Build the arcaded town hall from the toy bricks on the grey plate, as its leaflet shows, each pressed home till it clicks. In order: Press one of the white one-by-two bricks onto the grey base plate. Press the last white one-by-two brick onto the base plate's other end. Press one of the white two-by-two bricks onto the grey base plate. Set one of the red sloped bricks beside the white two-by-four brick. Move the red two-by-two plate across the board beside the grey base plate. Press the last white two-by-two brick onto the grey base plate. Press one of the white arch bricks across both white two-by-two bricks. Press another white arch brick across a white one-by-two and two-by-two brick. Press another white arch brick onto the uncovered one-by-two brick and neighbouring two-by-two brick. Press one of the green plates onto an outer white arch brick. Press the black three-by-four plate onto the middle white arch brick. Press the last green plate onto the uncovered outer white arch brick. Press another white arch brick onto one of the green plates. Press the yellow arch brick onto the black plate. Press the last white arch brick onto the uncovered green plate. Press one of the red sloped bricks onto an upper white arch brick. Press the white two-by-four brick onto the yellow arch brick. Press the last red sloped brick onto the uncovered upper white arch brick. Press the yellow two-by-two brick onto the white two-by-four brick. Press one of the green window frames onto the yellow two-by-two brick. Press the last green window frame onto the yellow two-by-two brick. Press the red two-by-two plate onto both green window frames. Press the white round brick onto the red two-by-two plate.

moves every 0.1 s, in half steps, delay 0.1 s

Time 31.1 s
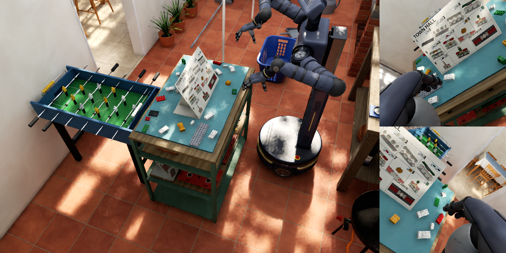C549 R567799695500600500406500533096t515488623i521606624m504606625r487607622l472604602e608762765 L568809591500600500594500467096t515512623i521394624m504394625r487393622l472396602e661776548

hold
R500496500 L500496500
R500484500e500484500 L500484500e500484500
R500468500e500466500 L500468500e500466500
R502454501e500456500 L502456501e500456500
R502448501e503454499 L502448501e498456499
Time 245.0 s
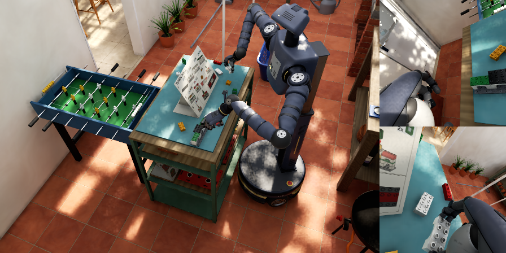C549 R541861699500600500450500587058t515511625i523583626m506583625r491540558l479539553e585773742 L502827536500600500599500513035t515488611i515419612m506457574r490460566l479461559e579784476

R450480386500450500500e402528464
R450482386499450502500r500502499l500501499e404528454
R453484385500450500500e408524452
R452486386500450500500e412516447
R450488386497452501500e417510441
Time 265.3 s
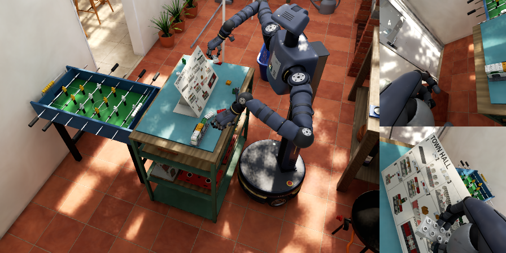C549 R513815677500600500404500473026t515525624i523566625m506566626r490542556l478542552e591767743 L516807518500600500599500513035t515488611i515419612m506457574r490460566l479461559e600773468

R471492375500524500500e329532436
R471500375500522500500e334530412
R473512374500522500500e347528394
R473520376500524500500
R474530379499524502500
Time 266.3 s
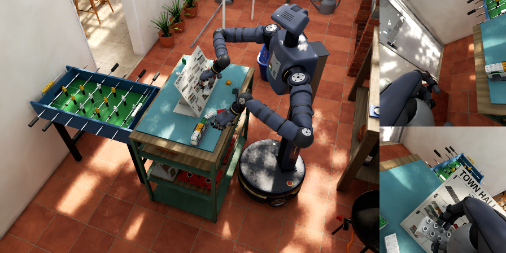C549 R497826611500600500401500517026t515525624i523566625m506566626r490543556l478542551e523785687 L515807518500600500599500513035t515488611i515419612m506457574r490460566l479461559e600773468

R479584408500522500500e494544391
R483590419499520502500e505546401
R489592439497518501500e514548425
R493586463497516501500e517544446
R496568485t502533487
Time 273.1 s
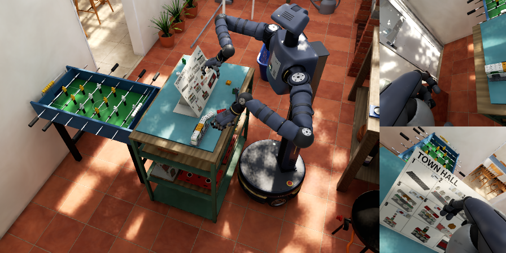C549 R507813635500600500410500544075t515501624i524592625m506592625r490540566l478539559e530765705 L516807518500600500599500513035t515488611i515419612m506457574r490460566l479461559e600773468

R519484628503502499500
R519490628503504499500
R519498628
R519504628500502500500
R520512629500502500500
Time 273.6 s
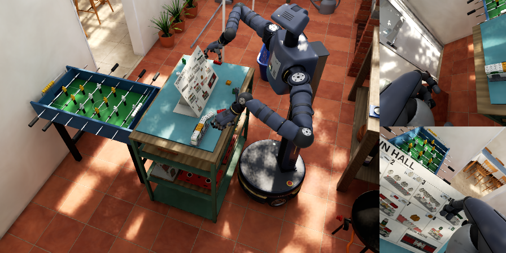C549 R512810671500600500411500546075t515501624i524592625m506592625r490540566l478539559e563766735 L515807518500600500599500513035t515488611i515419612m506457574r490460566l479461559e600773468

R520518629
R519524627502504501500
R518530624e629510504 Le499500502
R517538623e612512493
R516546620500502500500e594506489
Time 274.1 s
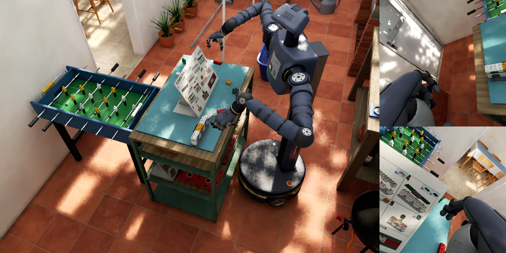C549 R517815706500600500412500547075t515501624i524592625m506592625r490540566l478539559e604769743 L516807518500600500599500513035t515488611i515419612m506457574r490460566l479461559e600773468

R517556617e570498487
R517562612500502500500e553498487 Le500494500
R515576598500504500500e533502491
R510592580
R506610547
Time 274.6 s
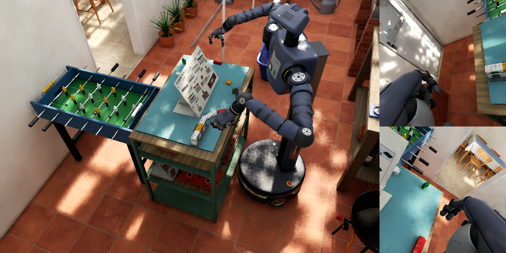C549 R522832737500600499413501549075t515501625i524592625m506592625r490540566l478539559e622770741 L516807518500600500599500513035t515488611i515419612m506457574r490460566l479461559e600773468

R502622514502500501500
R499616497e456516508
R498600495
R499574497
R500550500e458500504
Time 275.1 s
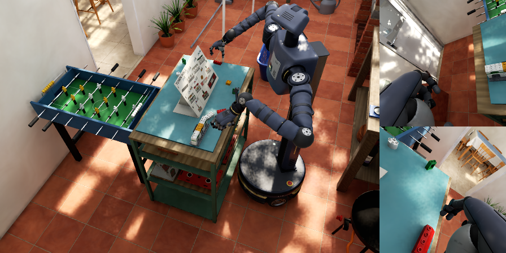C549 R523862743500600500413500549075t515501625i524592625m506592625r490540566l478539559e612772742 L516807518500600500599500513035t515488611i515419612m506457574r490460566l479461559e600773468

R500526500e474494503
R501508498
hold
hold
R501514498
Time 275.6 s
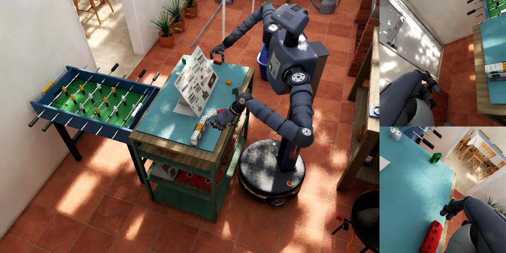C549 R523869743500600500413500549075t515501625i524592625m506592625r490540566l478539559e607772743 L516807518500600500599500513035t515488611i515419612m506457574r490460566l479461559e600773468

R502528496e472496502
R499528497e468492502
R498520499e473496501
R500510500
hold
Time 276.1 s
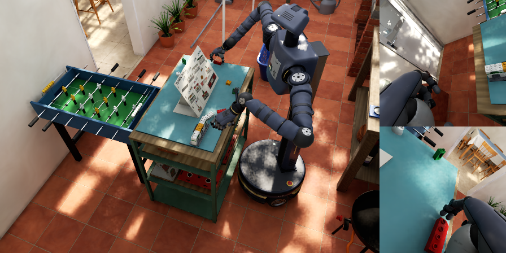C549 R523875742500600500413500550075t515501625i524592625m506592625r490540566l478539559e601771743 L515807518500600500599500513035t515488611i515419612m506457574r490460566l479461559e600773468

hold
hold
Rt500504500i500494500m500496500
Rt500511500i500487500m500488500
Rt500511500i500487500m500488500
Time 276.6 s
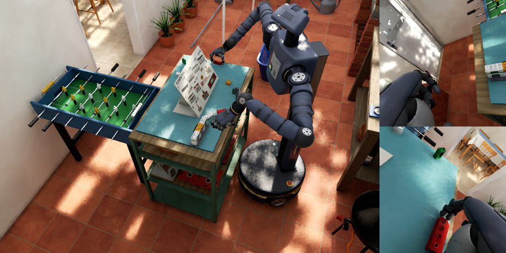C549 R523875742500600500413500550074t515502625i524591625m506591625r490540566l478539559e601771743 L516807518500600500599500513035t515488611i515419612m506457574r490460566l479461559e600773468

Rt500511500i500494500m500488500
Rt501505500m500499499
Rt501519498i499492499m500494498r500500498l501500498
Rt502532495i499486498m500489496r500500497
Rt502534494i498483498m500486497l501500497
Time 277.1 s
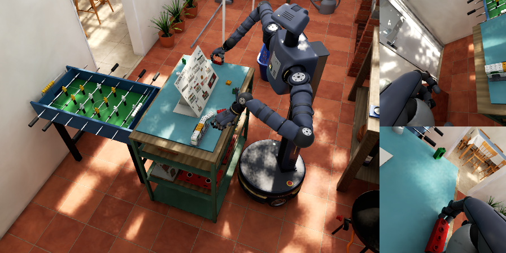C549 R523875742500600500413500550060t515508625i524582625m506583625r490540565l479539559e601771743 L516807518500600500599500513035t515488611i515419612m506457574r490460566l479461559e600773468

R500496500t502534493i498480497m499483496r500500497
R500482500r500500497l501500498
R499462502t503534493l500500498e521486501
R499434502r500500497l500500498e537478498 Le501496498
R500410500
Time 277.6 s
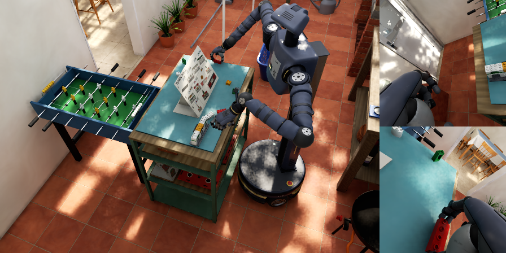C549 R523871742500600500413500550058t515510624i523582625m506583625r490540561l479539555e604770743 L515807518500600500599500513035t515488611i515419612m506457574r490460566l479461559e600772468

R502390501r500501497l500501498
R500376500
R500372500e554474488
R500372500r499501498l500501498e544484488
R498372499e534486490
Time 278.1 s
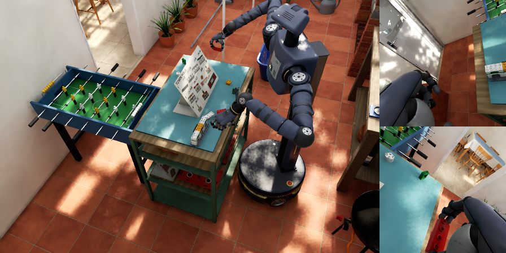C549 R523840742500600500413500550058t515510625i523582625m506583625r490541558l479540553e619762741 L516807518500600500599500513035t515488611i515419612m506457574r490460566l479461559e600772468

R497378492e523492493
R489406453500488500500r500502499l500501500e503500499
R478440412500476500500e481502507
R471468384498470499500e461508512
R470484377498470499500e445512514
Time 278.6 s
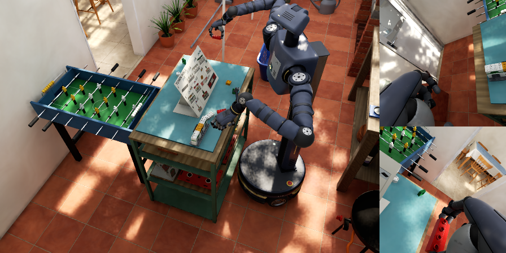C549 R521812732500600500409500542058t515510625i523582625m506583625r490543556l478542551e622760740 L516807518500600500599500513035t515488611i515419612m506457574r490460566l479461559e600772468

R471494375500470500500e430516513
R471498375500470500500
R471500375500470500500
R471502375498470499500
R471504375498470499500
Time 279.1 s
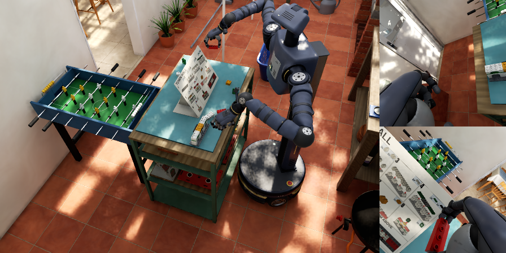C549 R513810698500600501401500514058t515510625i523582625m506583625r490543556l478542551e602764743 L516807518500600500599500513035t515488611i515419612m506457574r490460566l479461559e600772468

R471506375499470502500
R472508374499470502500
R471508375500472500500
R471510375500472500500
R471512375498470499500e387522440
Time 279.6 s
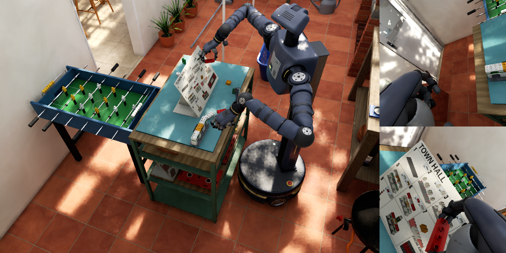C549 R504812664500600501401500486058t515510625i523582625m506583625r490543556l478542551e569771737 L516807518500600500599500513035t515488611i515419612m506457574r490460566l479461559e600772468

R473514376498470499500e396518430
R473514376499470502500e404518423
R473516376499470502500
R473518376499470502500
R473522376499470502500
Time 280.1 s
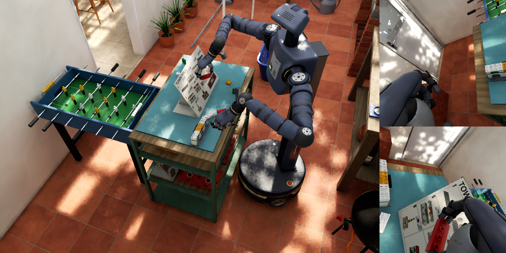C549 R496816629500600500409500458058t515510625i523582625m506583625r490543556l478542551e540777717 L516807518500600500599500513035t515488611i515419612m506457574r490460566l479461559e600772468

R472524378498470499500t501534493m500483497
R472524378498470499500e448510404
R473528381499470502500
R473532381499470502500
R473538381497470501500
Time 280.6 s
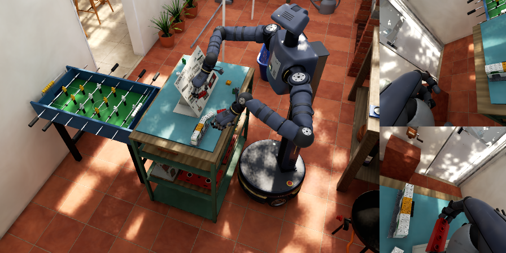C549 R488822595501600501425501434058t514510624i523582625m506583625r490543556l478542551e524782690 L516807518500600500599500513035t515488611i515419612m506457574r490460566l479461559e600772468

R472542382497472501500
R472548387499472502500
R473560394499470502500e500522394
R475572404497470501500e510526396
R483580430497474501500t504534493
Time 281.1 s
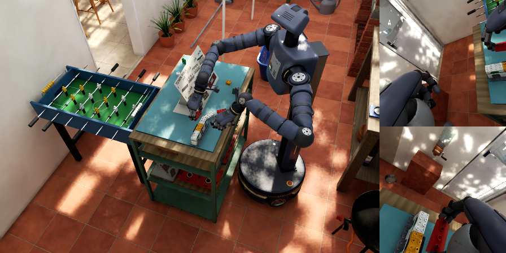C549 R481835563501600501447501415058t514510624i523582625m506583625r490543556l478542551e519788659 L516807518500600500599500513035t515488611i515419612m506457574r490460566l479461559e600772468

R488584459499480502500
R492570485499490502500
R496550500
R498526504497500501500
hold
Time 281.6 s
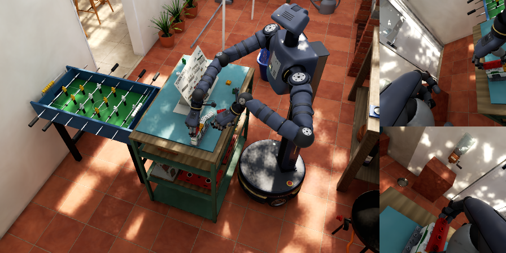C549 R478854552500600501460501408058t515510625i523582625m506582625r490543556l478542551e524796644 L516807518500600500599500513035t515488611i515419612m506457574r490460566l479461559e600772468

R499500502
hold
hold
R499504502498502499500
R500508500499504497500
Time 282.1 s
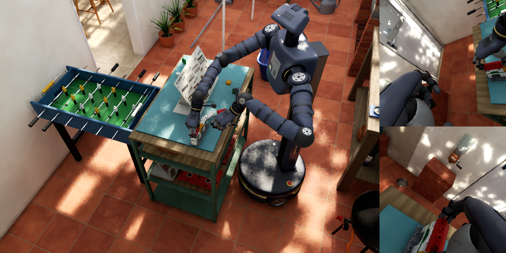C549 R478855552500600500460500408058t515510625i523582625m506582625r490543556l478542551e524797644 L516807518500600500599500513035t515488611i515419612m506457574r490460566l479461559e600772468

R500510500
R501508498
R500506500
hold
hold
R500504500498500499500
